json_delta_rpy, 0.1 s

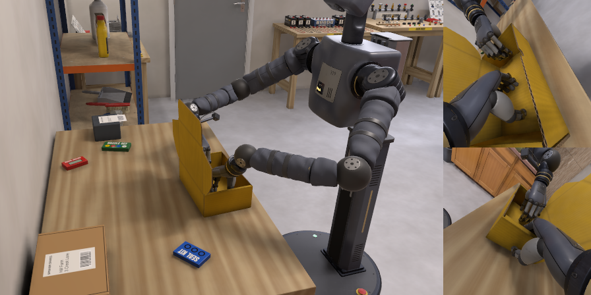R 543 -76 30, -1 20 -98, -4 98 20, 10, tips 15 37 121, 20 61 124, 4 63 123, -12 64 121, -27 65 109. L 535 98 17, 15 3 -99, -25 97 -1, 58, tips 12 -14 124, 20 -89 125, 4 -85 125, -13 -86 122, -27 -88 109. Base. Camera 928 1199 778, -30 -84 -45, -95 32 4

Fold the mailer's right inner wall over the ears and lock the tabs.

{"right": {"grip": 0.00, "index": {"index_x": 0.4, "index_y": -1.1, "index_z": 0.3}, "middle": {"middle_x": -0.2, "middle_y": -1.1, "middle_z": 0.1}, "little": {"little_x": -0.1, "little_y": -1.0, "little_z": -0.4}}, "left": {"grip": 0.62}}
